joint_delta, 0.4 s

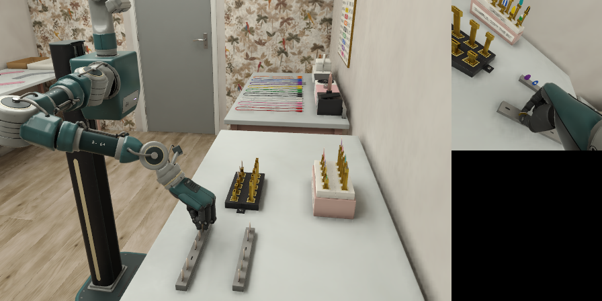R joints 65 93 -84 109 60 -37 38, 476 -434 35, 4 -1 -100, 99 -9 5, 0, tips 15 37 125, 16 53 126, 6 44 74, -10 40 66, -22 39 59. Torso joints 668. Base. Camera 685 -1215 579, -17 91 -39, 98 17 -2

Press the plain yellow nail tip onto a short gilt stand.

R511498517518502467508500t500507498i500500499m500500497r500500498l501500498 B500500500
